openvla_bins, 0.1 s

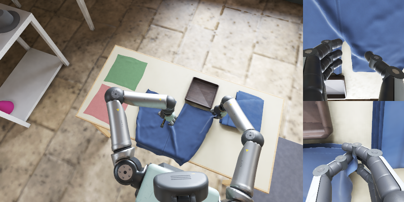R 473 101 1458, -1 36 93, 93 35 -13, 0, tips 0 -9 142, 23 -12 140, 0 6 148, -23 -7 142. L 103 122 1336, 4 37 93, -88 -43 21, 44, tips 0 32 145, 23 -29 147, 0 -30 147, -23 -30 146. Base. Camera 1443, -3 -38 -93

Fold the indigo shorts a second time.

128 128 128 128 128 128 0 128 128 128 128 128 128 128 128 128 128 128 128 134 141 122 128 129 129 90 128 128 128 128 128 128 128 128 128 128 128 128 128 128 128
